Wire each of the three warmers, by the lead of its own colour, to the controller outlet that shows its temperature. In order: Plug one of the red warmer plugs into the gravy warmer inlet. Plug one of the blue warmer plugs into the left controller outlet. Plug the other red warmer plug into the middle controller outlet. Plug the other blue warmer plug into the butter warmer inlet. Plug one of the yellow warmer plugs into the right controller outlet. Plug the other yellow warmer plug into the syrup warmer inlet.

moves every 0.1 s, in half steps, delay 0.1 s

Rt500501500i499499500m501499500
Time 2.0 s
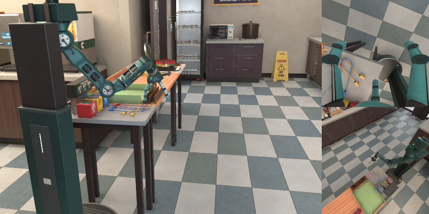C518 R492632698517598507465513407148t500416653i573542653m427542653e421610661

Rt500503500i495497501m505497501
Rt500522506i483490505m517490505
Rt500525507i483490505m517490505
Rt500525505i483490504m517490504
Rt500529501i483490502m517490502
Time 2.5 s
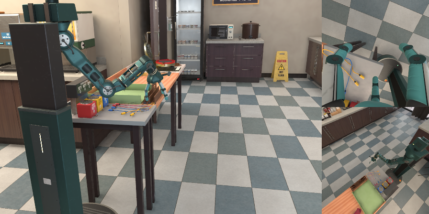C518 R492632698517598507465513407113t500438659i557533657m443533657e421610661

Rt500532496i483490501m517490501
Rt500532493i483490499m517490499
Rt500530489i483490498m517490498
Rt500528486i483490497m517490497
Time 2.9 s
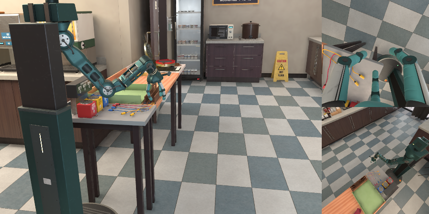C518 R492632698517598507465513407055t500477654i537521658m463521658e421610661

Rt500526483i484491496m516491496
Rt500523480i488493496m512493496
Rt500519482
Rt500516484
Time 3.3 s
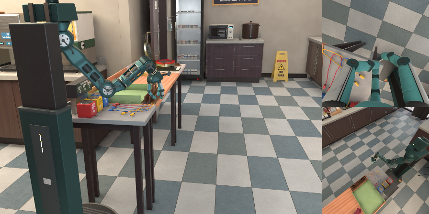C518 R492632698517598507465513407019t500511632i519511654m481511654e421610661

Rt500513481 B499500497
Rt500510486 B497500491
Rt500505491 B495500481
Rt500502494 B492500470
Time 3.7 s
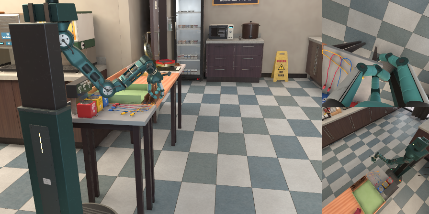C518 R493632695517598507463513408028t500527612i517510653m483510653e421610659

Rt500501495 B490500460
R500500496t500501495 B487501452
Rt500500496 B485501444
B483501437
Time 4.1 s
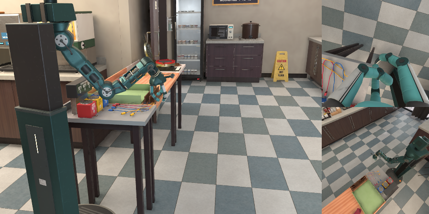C518 R498632675518598505453513413029t500529605i517510653m483510653e423610647

R501498498 B481501431
Rt500500501 B479501425
B478502420
Rt500501502 B477502416
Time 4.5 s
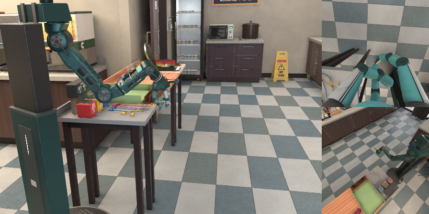C518 R501632636518598501434513426029t500529605i517510653m483510653e422610627

R499500497t500501502 B477502414
R498500499 B476502415
B477502414
B477502415
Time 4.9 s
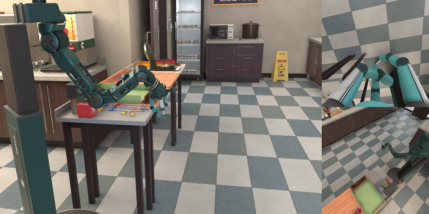C518 R495632594518598496418513444029t500530606i517510653m483510653e415610605

B478502417
B478502421
B479502426
B481502431
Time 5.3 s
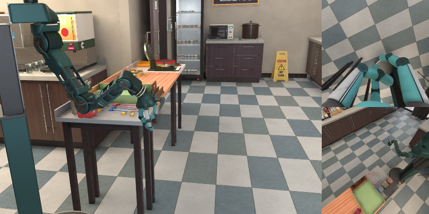C518 R481632561517598493408513462029t500530607i517510653m483510653e404610586

B483501438
R501500503 B485501446
R503500504 B487501454
B490501462
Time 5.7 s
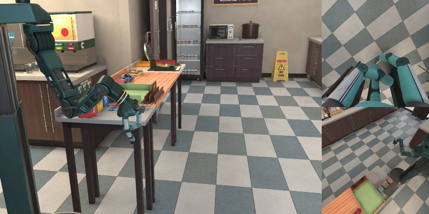C518 R465632536515598490403513478029t500530606i517510653m483510653e394610575

B493501471
R501500503 B495501481
R503500504 B498501491
B502501497
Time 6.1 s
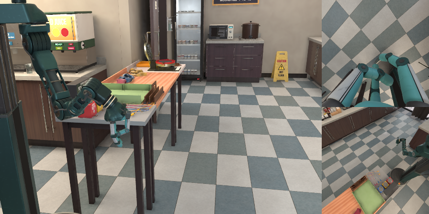C518 R457632527515598489402513486029t500530607i517510653m483510653e390610571

B509501497
B516500493
B524500489
B531500486
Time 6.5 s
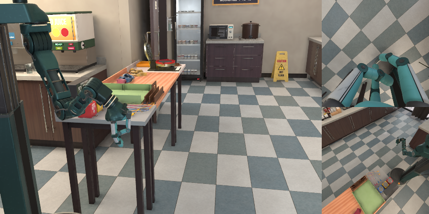C518 R460632527515598489402513486029t500530606i517510653m483510653e396610572

B539500484
B545499480
B551499478
B557499478
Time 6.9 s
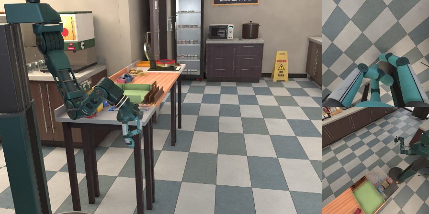C518 R474632524514598488401513490029t500530606i517510653m483510653e412610571

B562499477
B566498475
B569498473
B573498474
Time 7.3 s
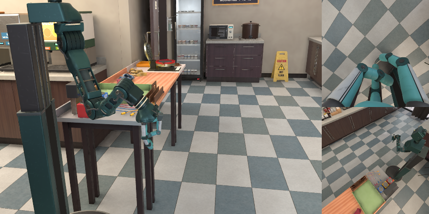C518 R494632519513598487401513496029t500530607i517510653m483510653e436610570

B575498474
B576497473
B577497473
B577497475
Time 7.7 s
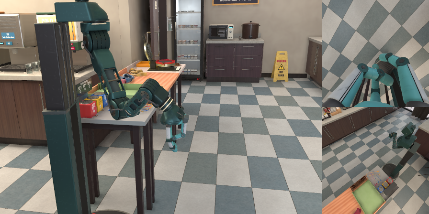C518 R518632511512598486401513504029t500530606i517510653m483510653e464610566

B576498477
B574498477
B572498477
B568498477
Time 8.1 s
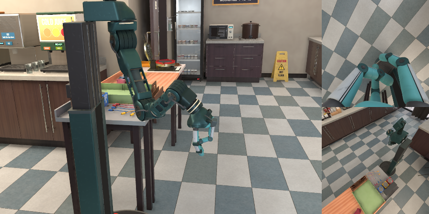C518 R542632502511598485401513510029t500530607i517510653m483510653e491610560

B565498479
B560498482
B555498484
B549499486
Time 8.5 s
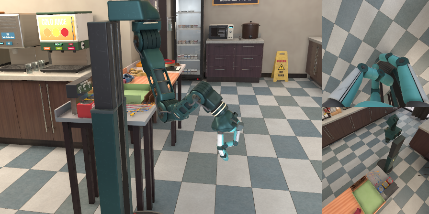C518 R561632492510598485402513517029t500530606i517510653m483510653e513610554

B542499488
B535499489
R497498501 B528499490
B522499494
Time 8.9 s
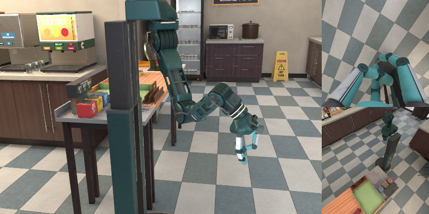C518 R573632486509598484403513520029t500530607i517510653m483510653e527610550

B514499497
B506499499
B502499502
B502499506
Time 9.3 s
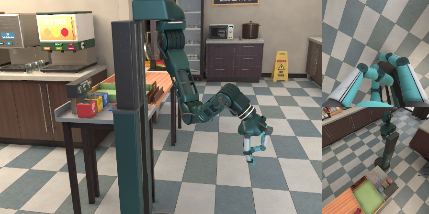C518 R578632484509598484403513521029t500530606i517510653m483510653e530610549

B504499512
B506499519
B508499525
B509500532
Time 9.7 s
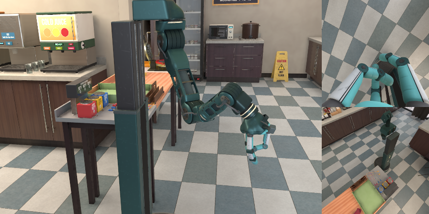C518 R583632487510598485402513517029t500530606i517510653m483510653e535610550

R501500503 B511500538
B513500544
B514500549
B516500555
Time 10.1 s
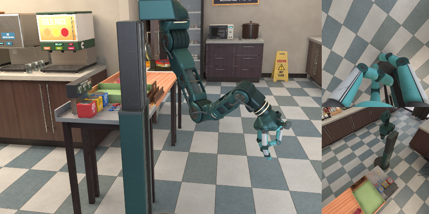C518 R598632497512598486401513507029t500530607i517510653m483510653e544610555

R504500502 B517500560
B519501566
B520501572
B522501575
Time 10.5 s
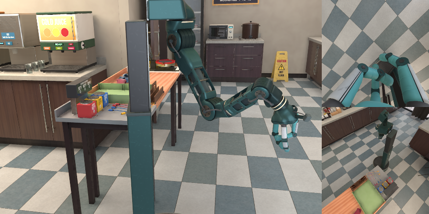C518 R621632515514598488401513491029t500530606i517510653m483510653e558610564

B523501579
R502500501 B523502584
B524502588
B525502589
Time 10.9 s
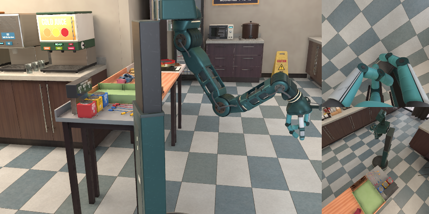C518 R645632543516598491405513470029t500530607i517510653m483510653e573610579

B527502591
R499500502 B527503594
B527503596
B527503596
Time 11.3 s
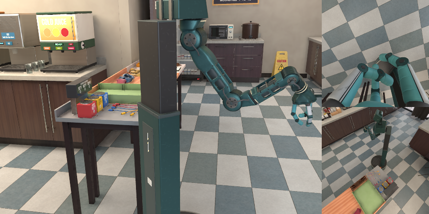C518 R664632582518598495415513448029t500530606i517510653m483510653e586610599

B528503596
B529503596
R499500502 B529503596
B528503595
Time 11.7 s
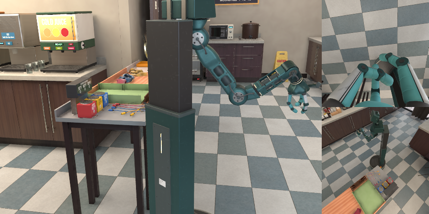C518 R673632627518598500432513428029t500530607i517510653m483510653e594610623

B527503593
B527503591
B527503589
B526503587
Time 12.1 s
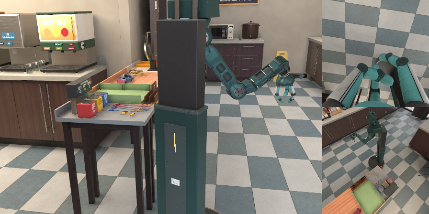C518 R671632673518598505453513413029t500530606i517510653m483510653e595610648

B526503584
B525503581
B524503577
B522503574
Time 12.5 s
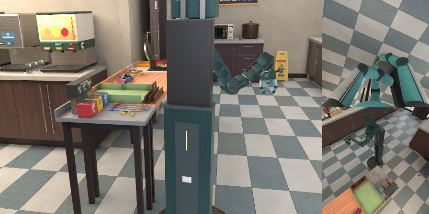C518 R658632713516598509475513404029t500530606i517510653m483510653e591610671

R499498497 B521503570
B520503565
B519502561
B518502556
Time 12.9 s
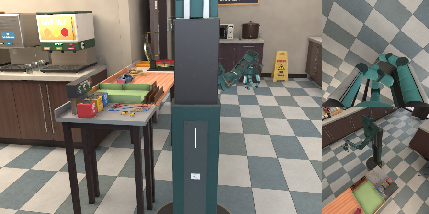C518 R640632743514598512495513401029t500530607i517510653m483510653e583610688

B517502553
B515502549
R501500498 B513502544
B511502538
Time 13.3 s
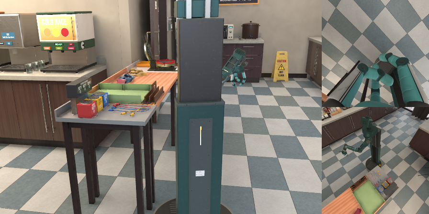C518 R623632764512598514510513401029t500530606i517510653m483510653e575610700

B510502533
B508502527
B506502522
B504502516
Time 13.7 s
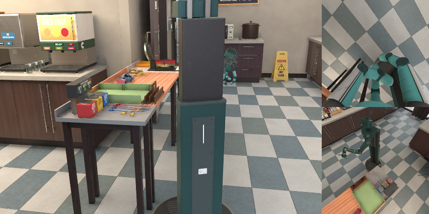C518 R612632774511598515519513403029t500530607i517510653m483510653e570610706

R504498497 B503502512
hold
hold
R500500500
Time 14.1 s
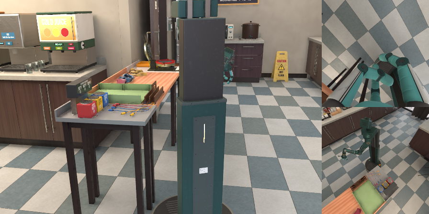C518 R609632777510598515521513403029t500530606i517510653m483510653e569610707

hold
hold
hold
hold
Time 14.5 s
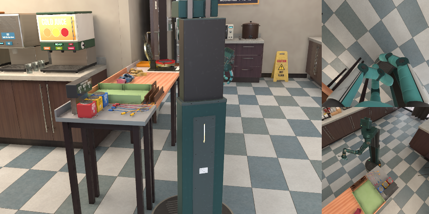C518 R609632777510598515521513403029t500530607i517510653m483510653e569610707

hold
hold
hold
hold
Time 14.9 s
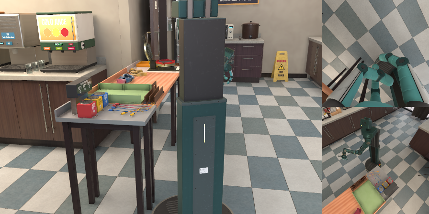C518 R609632777510598515521513403029t500530607i517510653m483510653e569610707

R500504500 B500500500
R500518500e500518500
R500534500e500536500
R500548500e500548500
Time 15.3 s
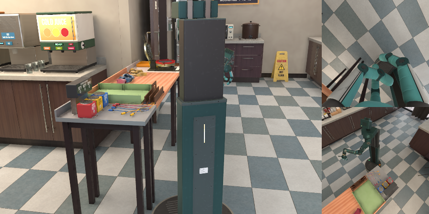C518 R609636776510598515521513403029t500530606i517510653m483510653e569614707

R499552502e498548499
R500554500e497548496
R500546500e500544500
R500530500e503538504
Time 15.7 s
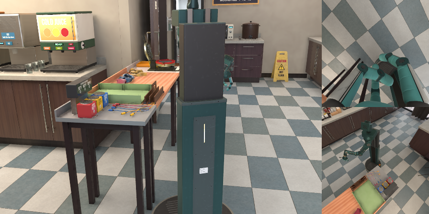C518 R609646777510598515521513403029t500530607i517510653m483510653e569623707

hold
R500500500
hold
hold
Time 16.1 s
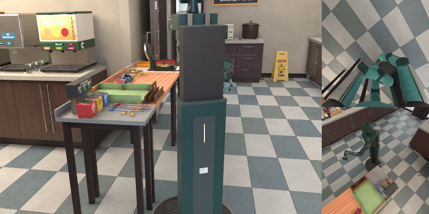C518 R609648777510598515521513403029t500530606i517510653m483510653e569626707

hold
R482494496502496501500
R460488496503492504500
R432482503506488505500
R408482511506486505500
